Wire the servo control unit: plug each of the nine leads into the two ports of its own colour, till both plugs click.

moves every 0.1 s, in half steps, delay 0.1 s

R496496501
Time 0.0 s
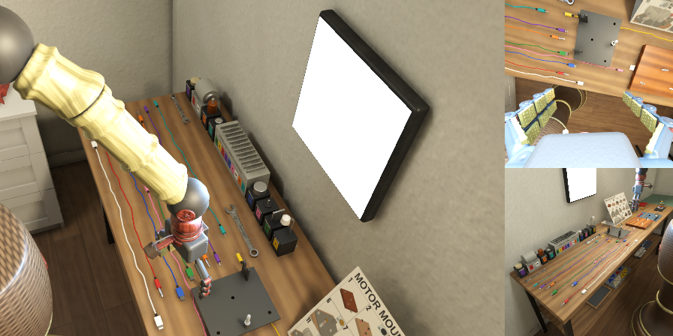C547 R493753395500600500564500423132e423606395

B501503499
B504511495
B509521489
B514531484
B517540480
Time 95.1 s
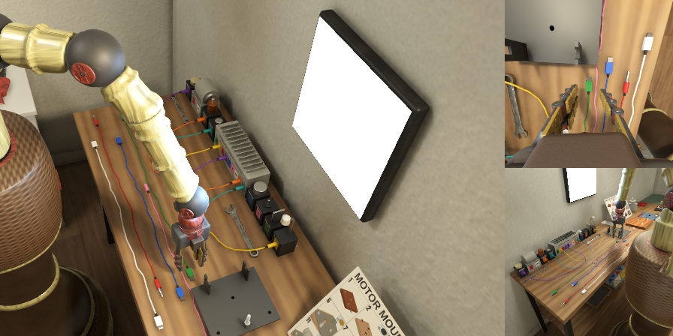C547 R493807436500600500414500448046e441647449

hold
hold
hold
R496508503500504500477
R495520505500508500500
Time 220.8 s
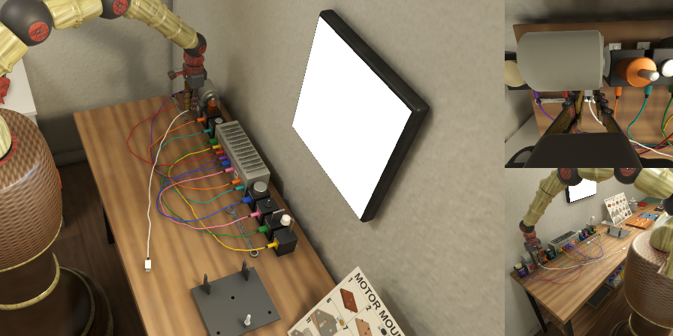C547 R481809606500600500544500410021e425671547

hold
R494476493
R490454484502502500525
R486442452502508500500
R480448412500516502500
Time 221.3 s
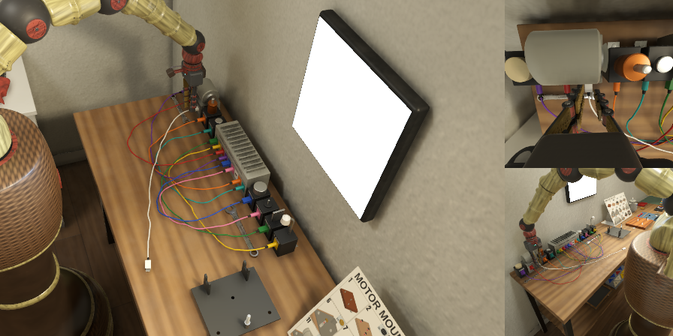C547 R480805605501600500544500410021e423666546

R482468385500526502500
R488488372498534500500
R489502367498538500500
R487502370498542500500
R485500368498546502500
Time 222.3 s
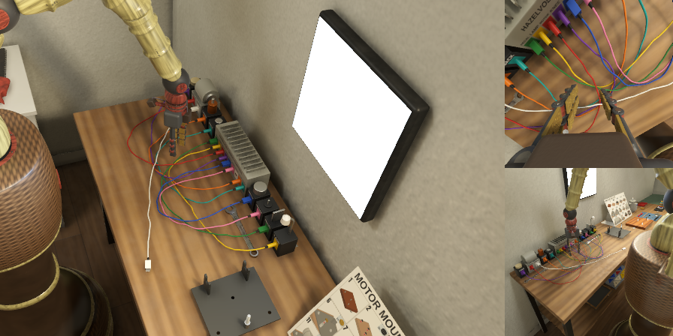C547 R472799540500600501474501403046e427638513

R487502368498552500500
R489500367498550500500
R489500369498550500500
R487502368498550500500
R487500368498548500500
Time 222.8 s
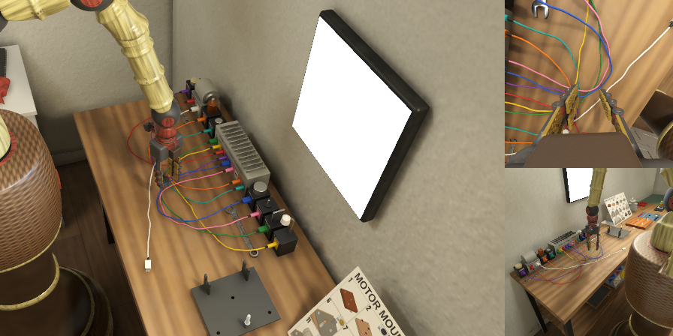C547 R469800504500600501432501427046e430634492

R489500367498548500500
R489500369498546500500
R487502370498542500500
R488504374498536498500
R490506382498532498500
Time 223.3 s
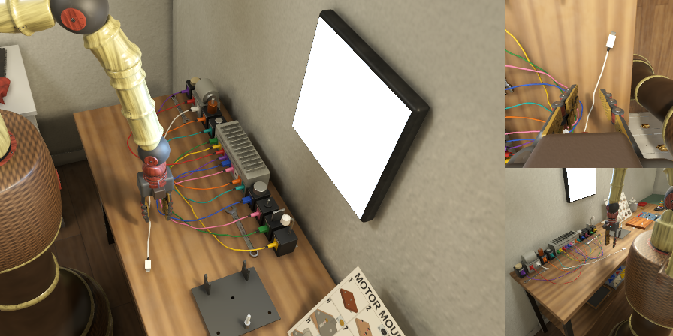C547 R466801472500600501408500460046e431633468

R490510400498526500500
R492516420496518501500
R493518446496508501500
R497514468
R499508484
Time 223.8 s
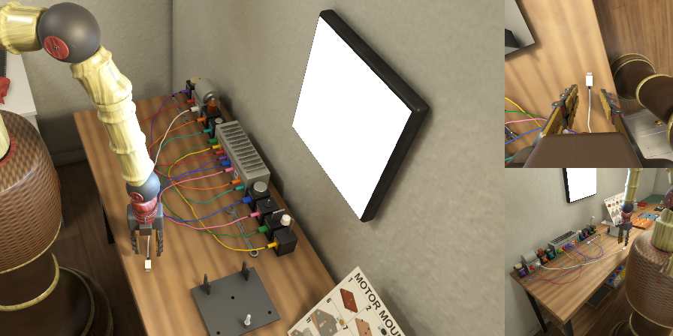C547 R463805443500600501401500484046e431636451

hold
R498498500
hold
hold
hold
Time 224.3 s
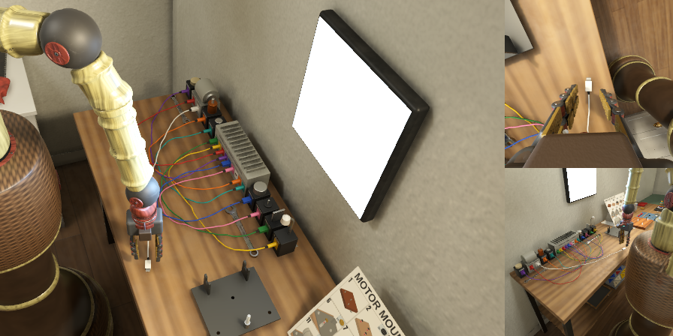C547 R463807441500600500401500484046e431638450

hold
hold
R497498505
hold
hold
hold
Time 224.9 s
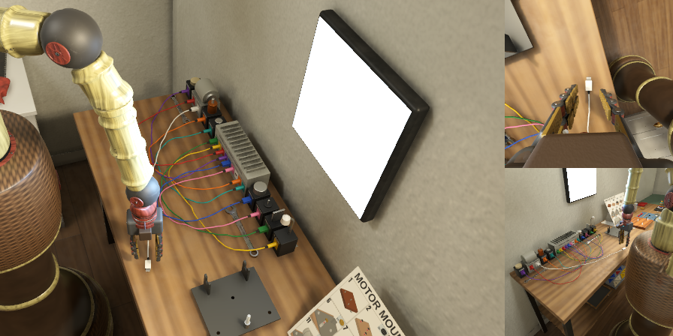C547 R463807442500600500401500484046e431638450

R497518507500504500480
R497540513500508500500
R495546513
R497538507
R498524500
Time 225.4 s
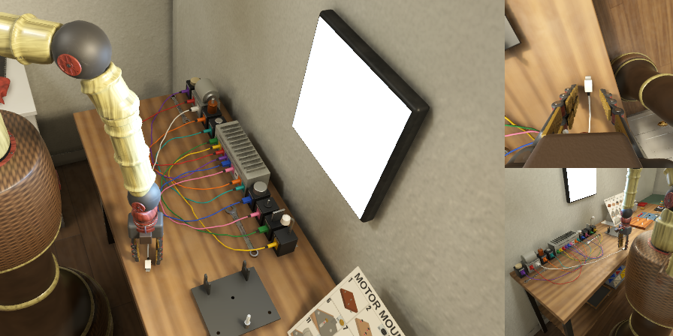C547 R462815444499600500401499487044e435644450

R496512499
R496504501
hold
R496502501500500500490
R496502501500500500490
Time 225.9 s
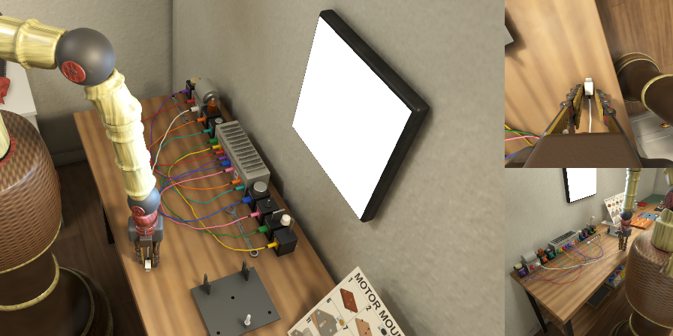C547 R463818444500600500401500487026e437647450

R496502501500500500490
hold
hold
R496500501500500500490
R496500501500500500483
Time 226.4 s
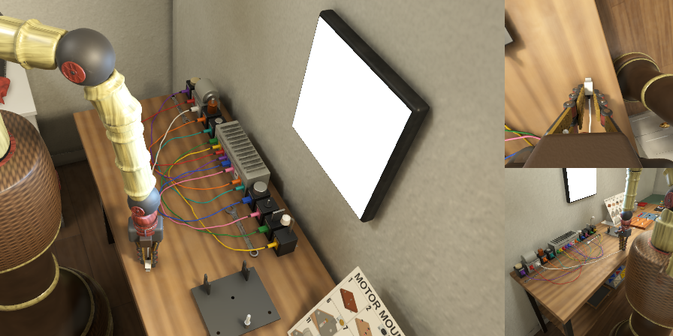C547 R463818444500600500401500487017e437648450

hold
hold
hold
hold
hold
R496480503
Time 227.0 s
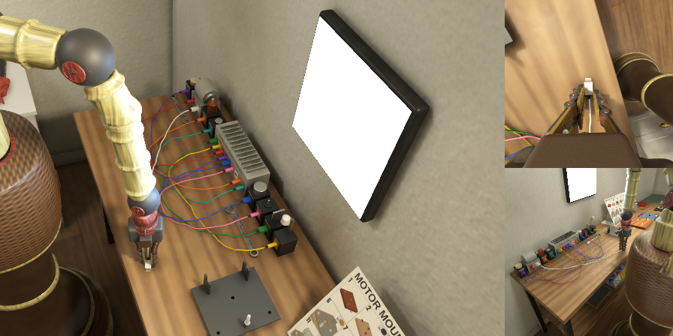C547 R463818444500600500401500487016e437648450

R499456504
R510428516
R522416536
R544428564500492500500
R559450586500480500500
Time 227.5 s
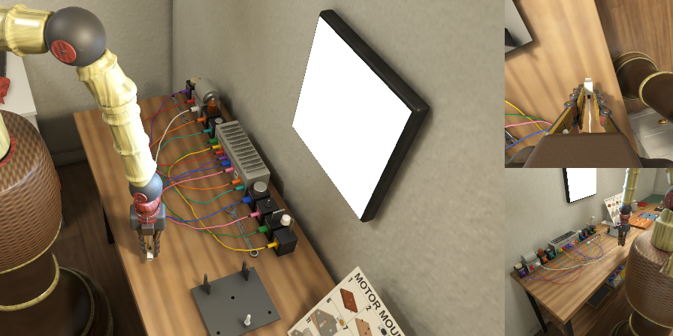C547 R465805447500600500401500487016e432637454

R563470595500458500500
R560482594502440500500
R551488588502432500500
R546492582502430500500
R541494579502430500500
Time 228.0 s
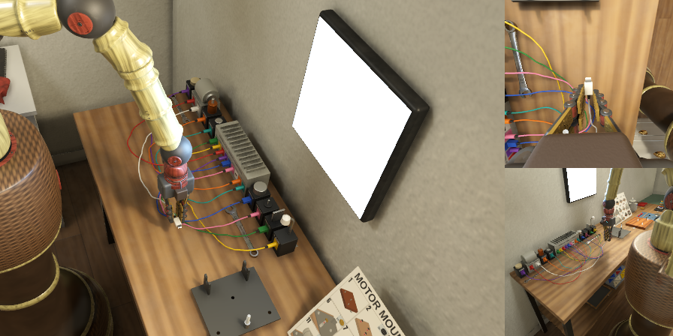C547 R481798471500600499415499448016e434634471

R540498575502430500500
R540498575502428500500
R538498576502430500500
R538498576500430500500
R540498575502430498500
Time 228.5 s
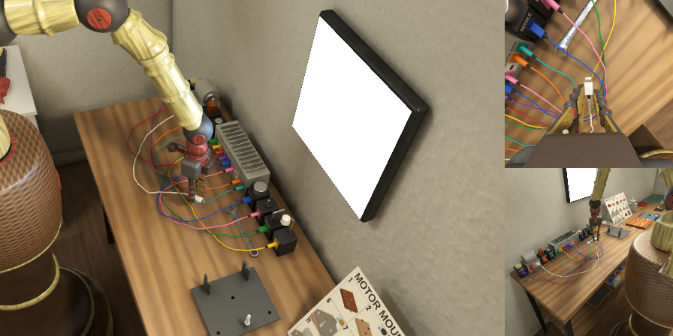C547 R493797492499600500466500406016e438639484

R543498579502432498500
R543502579502434500500
R542512577500440500500
R539526570500450500500
R531538549502468498500
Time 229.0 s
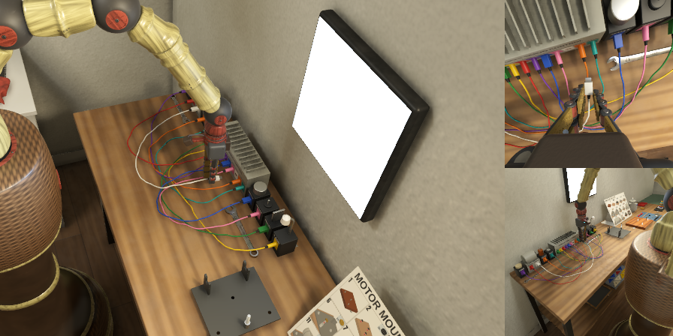C547 R505799514499600499528500404016e442648496

R522542526502484498500
R515532511
R511518506
R509506504
R505500503
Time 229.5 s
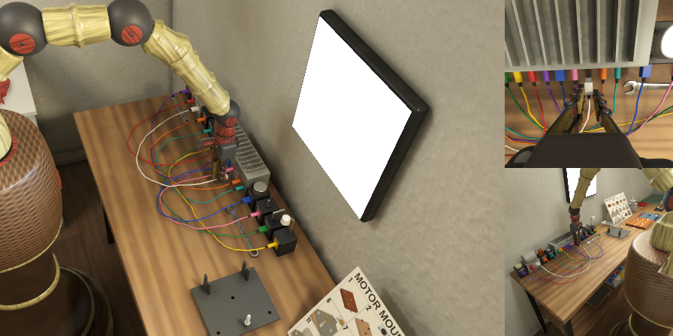C547 R512809522500600499543500410016e447659501

R502498500
hold
hold
hold
Re511504502
hold
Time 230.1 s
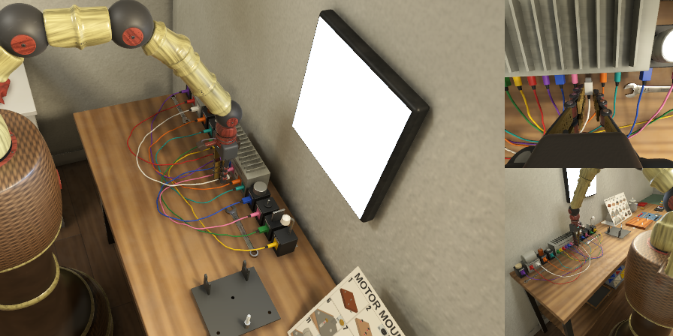C547 R513809522500600500543500410016e447660501

hold
R504496501500498500500
R513494503500496500500
R513496505
R513496505
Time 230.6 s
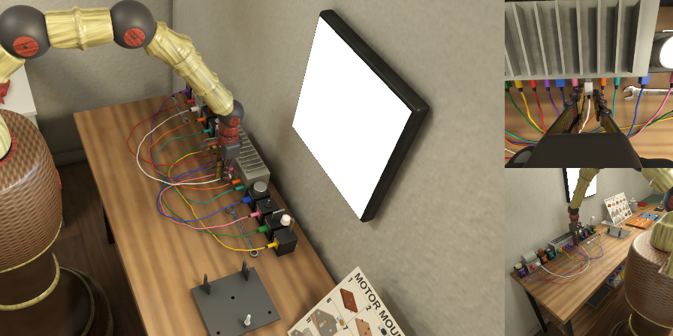C547 R515809523500600500545500411016e448660502

R516494507
R514494507502500498500
R514494507
R518492509
R523490512
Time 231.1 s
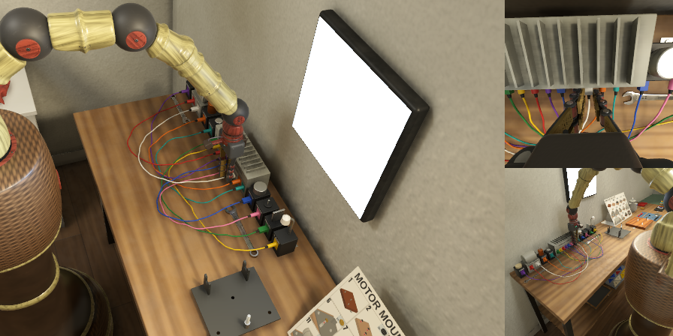C547 R518809525500600500545500411016e449663502

R525490511503500495500
R525490511
hold
hold
R507494505501500496510
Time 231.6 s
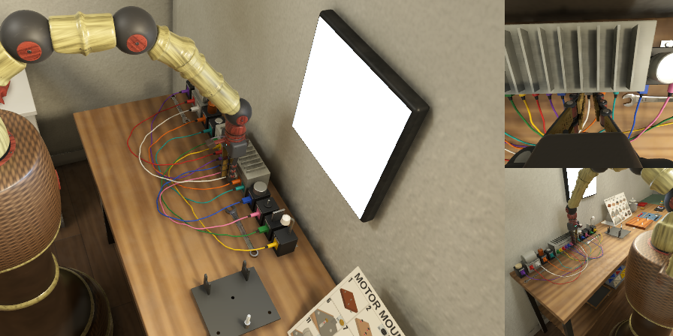C547 R519809525499600500545500411016e450665503

R498498500501500496503
R498498498
R498498498
hold
hold
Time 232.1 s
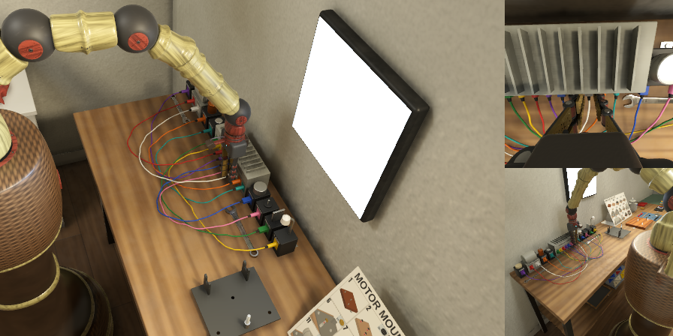C547 R519810525500600500545500411019e449664503

hold
hold
hold
hold
hold
R498496498
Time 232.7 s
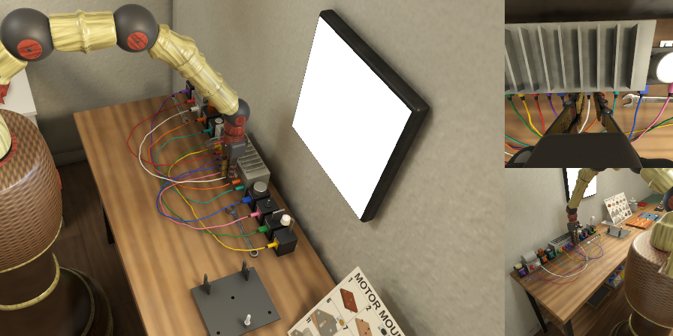C547 R519809525500600500545500411019e449663502

R497496496
hold
hold
R495480497
R489460494500500500540
R472436485500500500540
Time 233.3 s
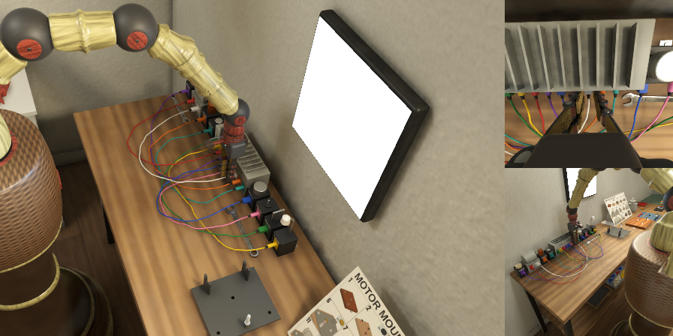C547 R518808525500600500545500411019e449662502

R450424476500500500540
R432422467500500500540
R419428462500500502540
R419438462498500502540
R425446462498500502540
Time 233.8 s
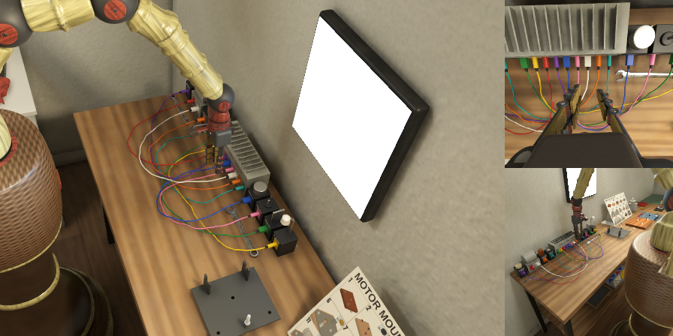C547 R504790518501600501545500411038e438640497

R436456468498500502540
R448464474498500502540
R463474481500500502540
R475482487500500502540
R486490493498500502540
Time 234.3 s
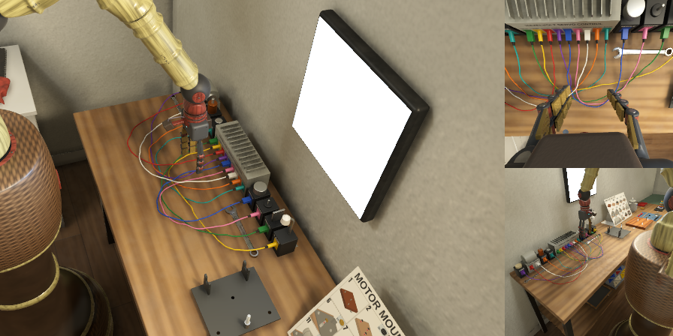C547 R489779510501600500545500411083e427626492

R493496497498500502540
hold
hold
hold
hold
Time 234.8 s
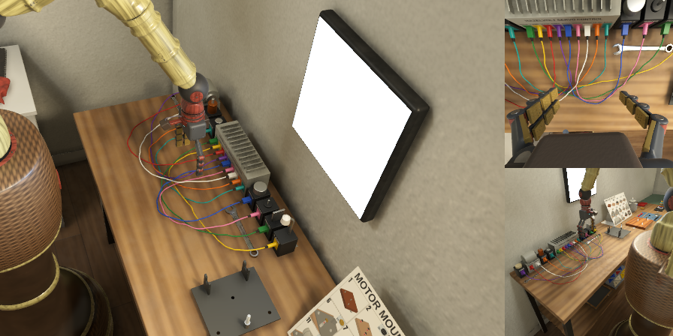C547 R487778510500600500545500411126e426625492

hold
hold
hold
hold
hold
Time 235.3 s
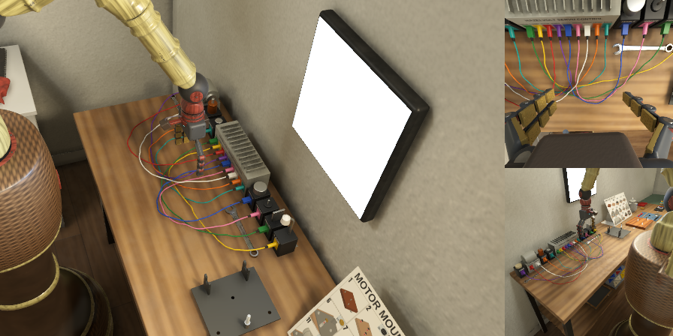C547 R487778510500600500545500411132e426625492

hold
hold
hold
hold
hold
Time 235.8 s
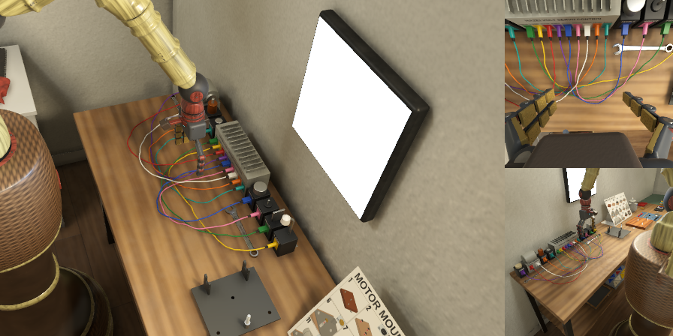C547 R487778510500600500545500411132e426625492

done
